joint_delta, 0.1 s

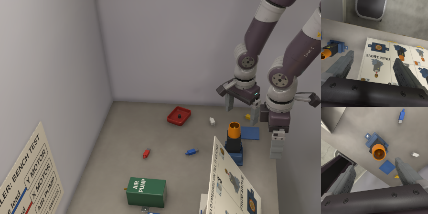R joints -9 26 36 95 0 22 139, 420 -130 201, 1 0 -100, 77 -64 1, 94. L joints -18 6 27 119 0 27 18, 336 99 298, 0 0 -100, 0 100 0, 94. Torso joints 911. Base. Camera 459 957 1088, 16 -77 -62, -99 -15 -7

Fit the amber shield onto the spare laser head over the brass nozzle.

R493453515552500484507500 L500500500499500500500500 B500500500
